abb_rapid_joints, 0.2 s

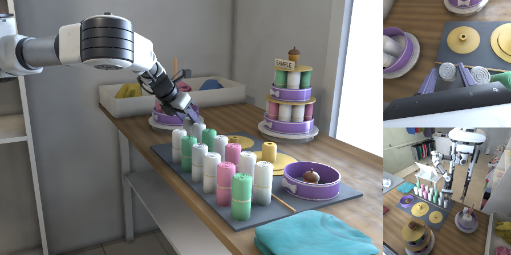R joints 74 101 -105 124 -129 47 65, 773 -89 104, 66 4 -75, 8 -100 1, 51. Torso joints 647. Base. Camera 33 -964 449, 62 72 -31, 76 -65 0
MoveAbsJ [73.7,100.6,-105.0,123.7,-128.9,47.1,65.3], vmax, fine, tool0;
g_MoveTo 51.4;
Set_torso [646.9];
Set_base [0.0,0.0,0.0];

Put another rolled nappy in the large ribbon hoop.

g_MoveTo 30.4;
